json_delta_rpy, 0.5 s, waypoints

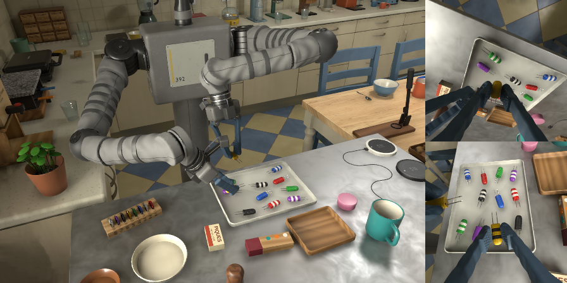R 539 -14 83, -8 61 -79, 99 13 1, 17. L 441 30 132, 34 8 -94, -24 97 0, 17. Camera 1199 -258 710, -80 24 -55, 31 95 -4

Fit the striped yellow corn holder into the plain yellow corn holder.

{"right": {"position": {"x": 2.9, "y": -16.9, "z": 37.1}, "rotation": {"roll": 0.1, "pitch": 0.0, "yaw": 25.3}, "grip": 0.00}, "left": {"position": {"x": 0.0, "y": -0.4, "z": 0.0}, "rotation": {"roll": -0.2, "pitch": 0.1, "yaw": -25.4}, "grip": 0.00}}
